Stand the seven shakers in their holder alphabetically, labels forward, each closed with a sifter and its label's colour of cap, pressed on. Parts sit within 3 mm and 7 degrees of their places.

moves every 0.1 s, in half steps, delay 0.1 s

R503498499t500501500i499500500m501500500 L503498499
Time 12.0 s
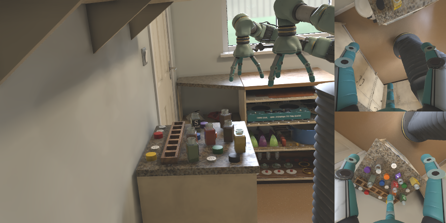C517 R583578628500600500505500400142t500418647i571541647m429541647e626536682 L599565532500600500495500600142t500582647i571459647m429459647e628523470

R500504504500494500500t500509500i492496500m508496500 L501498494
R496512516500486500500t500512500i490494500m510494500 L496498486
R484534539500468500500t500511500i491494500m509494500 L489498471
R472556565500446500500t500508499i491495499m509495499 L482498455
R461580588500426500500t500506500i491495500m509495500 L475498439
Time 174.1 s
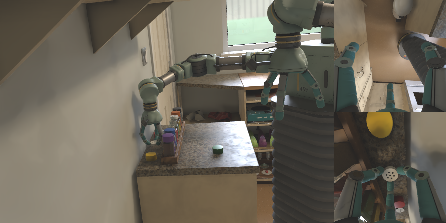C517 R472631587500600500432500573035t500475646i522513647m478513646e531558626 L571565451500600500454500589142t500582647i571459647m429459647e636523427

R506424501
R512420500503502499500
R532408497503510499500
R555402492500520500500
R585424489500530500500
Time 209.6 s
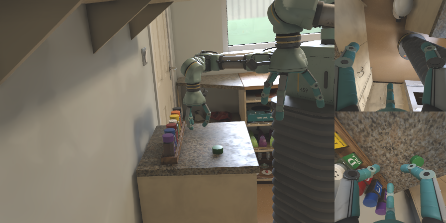C517 R524620576500600500539500408054t500465647i530517646m470518647e539563645 L571565451500600500454500589142t500582647i571459647m429459647e636523427

R596572421
R573556441
R551538460
R526518478
hold
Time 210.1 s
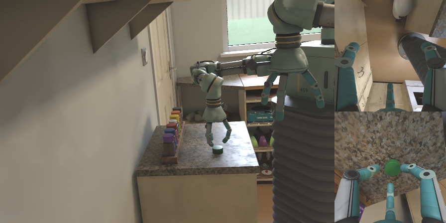C517 R539632564500600500539500408054t500465647i530517646m470518647e534571634 L571565451500600500454500589142t500582647i571459647m429459647e636523427

hold
hold
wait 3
R501498503
hold
hold
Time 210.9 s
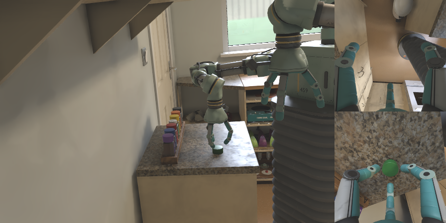C517 R539632564500600500539500408054t500465647i530517646m470518647e534571634 L571565451500600500454500589142t500582647i571459647m429459647e636523427

hold
R503510502t500501500m501499500
R503522502502502501500t500504499i496498499m505497498
R503536502t500501500i500500501m501499500
R503538499i499500500
R503530499
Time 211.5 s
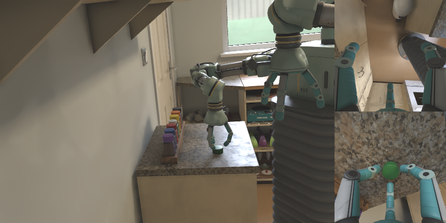C517 R539637564500600500539500408051t500467646i529517647m471516647e534574634 L571565451500600500454500589142t500582647i571459647m429459647e636523427

Re499502497
hold
hold
hold
Rt500504500i497498500m504498500
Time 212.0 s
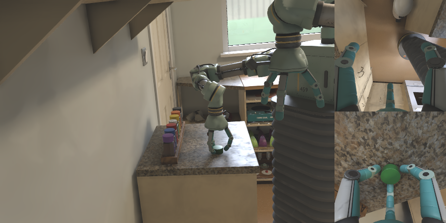C517 R539639564500600500539500408051t500467647i529517646m471517647e534574634 L571565451500600500454500589142t500582647i571459647m429459647e636523427

Rt500505500i492495500m505497500
Rt500505500i497498500
Rt500505500i496498500m505497500
Rt500505498i494497498m507496497
Rt500515494i481489491m519489491
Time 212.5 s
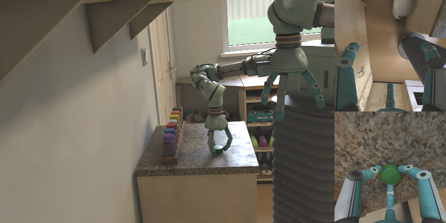C517 R539639564500600500539500408041t500472647i524514647m475514647e534574634 L571565451500600500454500589142t500582647i571459647m429459647e636523427

Rt500519491i476486487m525486486
Rt500520491i475485486m525485486
R499494502t500522490i473484485m528484484
R490474510t500524489i470483482m530482482
R474448525t500525488i469482481m531481480
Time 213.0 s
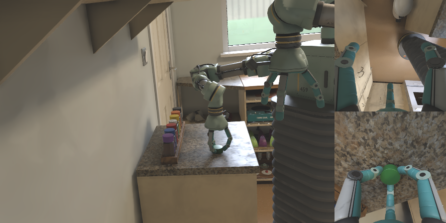C517 R539638564500600500539500408038t500473646i523513646m477514646e534574634 L571565451500600500454500589142t500582647i571459647m429459647e636523427

R448414546
R424388569
R402372587
R392372597
R387390601
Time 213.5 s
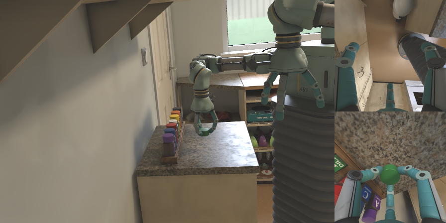C517 R522617578500600500539500408038t500473646i522513646m476514646e539561646 L571565451500600500454500589142t500582647i571459647m429459647e636523427

R384418602
R388460599
R395496592
R420518572
R444522549
